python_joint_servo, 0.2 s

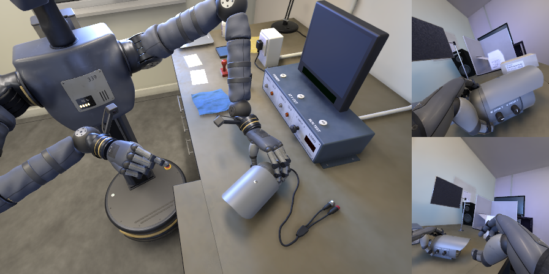R joints 74 28 -89 130 -13 -69 116, 485 89 161, 51 68 -52, 72 -1 70, 18, tips 15 24 124, 15 70 125, 7 44 74, -10 40 66, -22 39 59. L joints -47 132 3 111 142 45 0, 613 339 53, 60 -28 -75, -80 -16 -58, 77, tips 16 -2 125, 21 -94 125, 4 -95 126, -13 -90 122, -27 -92 108. Torso joints 651. Camera 831 40 607, -59 31 -74, 52 85 -6
right.servo_j([1.300, 0.485, -1.560, 2.268, -0.235, -1.205, 2.017])
right.gripper.move(0.018)
right.move_thumb(0.015, 0.024, 0.124)
right.move_index(0.015, 0.070, 0.125)
right.move_middle(0.007, 0.044, 0.074)
right.move_ring(-0.010, 0.040, 0.066)
right.move_little(-0.022, 0.039, 0.059)
left.servo_j([-0.826, 2.308, 0.057, 1.931, 2.479, 0.781, -0.004])
left.gripper.move(0.077)
left.move_thumb(0.016, -0.002, 0.125)
left.move_index(0.021, -0.094, 0.125)
left.move_middle(0.004, -0.095, 0.126)
left.move_ring(-0.013, -0.090, 0.122)
left.move_little(-0.027, -0.092, 0.108)
torso.move(0.651)

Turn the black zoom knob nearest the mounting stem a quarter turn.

right.servo_j([1.299, 0.484, -1.560, 2.267, -0.236, -1.206, 2.017])
right.gripper.move(0.017)
right.move_middle(0.006, 0.044, 0.074)
right.move_ring(-0.010, 0.040, 0.065)
right.move_little(-0.021, 0.039, 0.059)
left.servo_j([-0.888, 2.280, 0.101, 1.819, 2.394, 0.760, 0.055])
left.gripper.move(0.062)
left.move_thumb(0.018, -0.039, 0.120)
left.move_index(0.020, -0.071, 0.126)
left.move_middle(0.004, -0.083, 0.124)
left.move_little(-0.027, -0.092, 0.109)
